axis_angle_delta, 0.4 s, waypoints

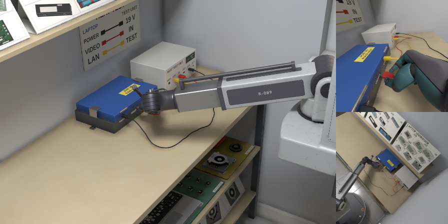R 744 97 69, 70 -10 -70, -13 -99 1, 2, tips 18 29 122, 16 61 122, 7 33 70, -8 29 64, -17 31 56. Base. Camera -300 1497 1074, 47 -72 -51, -84 -54 -2

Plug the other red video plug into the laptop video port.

position: 0.5 0.2 0.0; rotation: -0.05 -0.02 1.00 1.5; gripper: 0.0; thumb: 0.0 1.2 -0.3; index: 0.2 -1.0 -0.2; middle: 0.0 0.0 0.0; ring: 0.0 0.0 -0.1; little: 0.0 0.0 0.1
